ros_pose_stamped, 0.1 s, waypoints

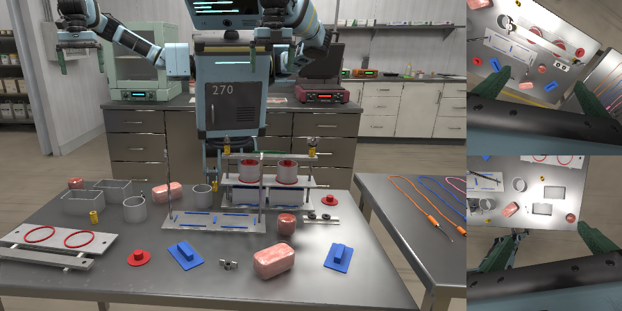R 336 -564 494, 15 4 -99, 2 -100 -3, 110. L 495 56 503, 0 0 -100, 0 100 0, 110. Base. Camera 1486 -233 587, -92 15 -35, 16 99 0
right_pose: {position: {x: 0.3360, y: -0.5640, z: 0.4940}, orientation: {x: -0.997, y: -0.009, z: -0.077, w: 0.017}}
right_gripper: {position: 0.1100}
left_pose: {position: {x: 0.4953, y: 0.0555, z: 0.5033}, orientation: {x: 0.000, y: 1.000, z: -0.002, w: 0.002}}
left_gripper: {position: 0.1100}
base: {forward: 0.0000, left: 0.0000, turn_left: 0.000}

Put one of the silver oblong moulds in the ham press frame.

right_pose: {position: {x: 0.3176, y: -0.5903, z: 0.4730}, orientation: {x: -0.997, y: -0.010, z: -0.075, w: 0.015}}
left_pose: {position: {x: 0.4953, y: 0.0557, z: 0.5026}, orientation: {x: 0.000, y: 1.000, z: -0.002, w: 0.001}}
